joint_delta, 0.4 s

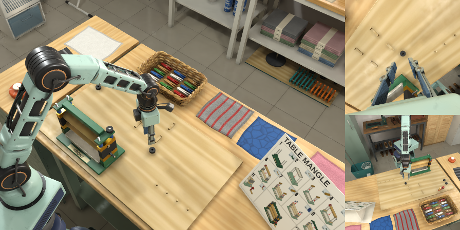R joints 33 29 -4 104 2 47 11, 424 -282 132, 0 0 -100, -74 -67 1, 43. Torso joints 415. Base. Camera -270 -619 1253, 58 20 -79, 37 -93 3

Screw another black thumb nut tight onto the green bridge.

R509569507497502427473500 B500500500
